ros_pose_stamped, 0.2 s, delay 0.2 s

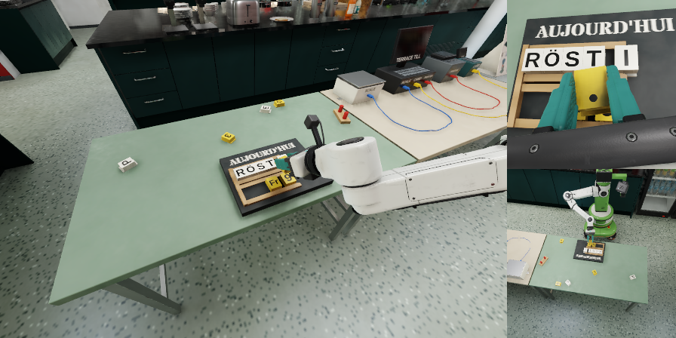R 806 -112 112, 76 4 -65, 5 -100 0, 35. Base. Head -29 47. Camera 512 156 494, 60 -33 -73, -48 -87 0
pose: {position: {x: 0.8064, y: -0.1121, z: 0.1124}, orientation: {x: -0.908, y: -0.024, z: -0.419, w: 0.010}}
gripper: {position: 0.0347}
base: {forward: 0.0000, left: 0.0000, turn_left: 0.000}
head: {pan: -0.506, tilt: 0.821}

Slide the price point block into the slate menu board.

pose: {position: {x: 0.7891, y: -0.1838, z: 0.0800}, orientation: {x: -0.907, y: 0.051, z: -0.418, w: -0.024}}
gripper: {position: 0.0257}
